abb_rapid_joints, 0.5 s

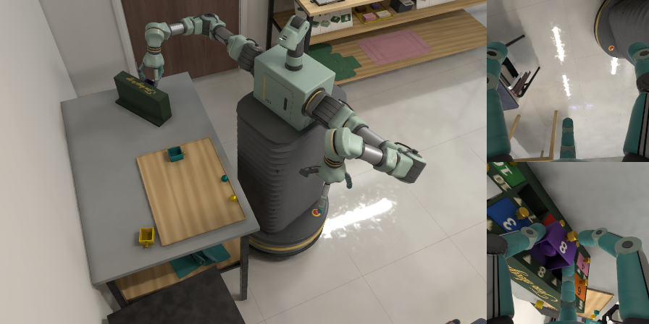R joints 123 107 -111 104 -124 105 15, 318 -593 111, 28 8 -96, -64 76 -12, 46, tips 0 -38 147, 20 11 144, -27 16 146. L joints 147 79 -110 116 -134 160 -119, 300 426 310, 0 0 -100, 0 -100 0, 142, tips 0 82 147, 71 -41 147, -71 -41 147. Torso joints 286. Base. Camera 1040 835 1467, -42 -46 -79, -75 67 1
T_ROB_R: MoveAbsJ [122.7,106.7,-110.5,104.3,-124.3,105.0,14.5], vmax, fine, tool0;
T_ROB_R: g_MoveTo 45.8;
T_ROB_R: Set_thumb [0.0,-38.4,146.8];
T_ROB_R: Set_index [19.6,11.4,144.0];
T_ROB_R: Set_middle [-27.2,16.3,146.3];
T_ROB_L: MoveAbsJ [147.2,79.0,-109.8,116.5,-133.6,160.4,-118.6], vmax, fine, tool0;
T_ROB_L: g_MoveTo 142.1;
T_ROB_L: Set_thumb [0.0,82.0,146.6];
T_ROB_L: Set_index [71.1,-41.0,146.5];
T_ROB_L: Set_middle [-71.1,-41.0,146.5];
Set_torso [286.0];
Set_base [0.0,0.0,0.0];

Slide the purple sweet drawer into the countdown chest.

T_ROB_R: MoveAbsJ [125.4,108.6,-112.9,104.9,-121.2,98.5,16.3], vmax, fine, tool0;
T_ROB_R: g_MoveTo 30.4;
T_ROB_R: Set_thumb [0.0,-30.1,144.4];
T_ROB_R: Set_index [19.3,11.2,143.8];
T_ROB_R: Set_middle [-21.2,6.8,143.1];
T_ROB_L: MoveAbsJ [147.1,79.0,-109.8,116.5,-133.6,160.4,-118.6], vmax, fine, tool0;
Set_base [-0.1,0.1,0.0];
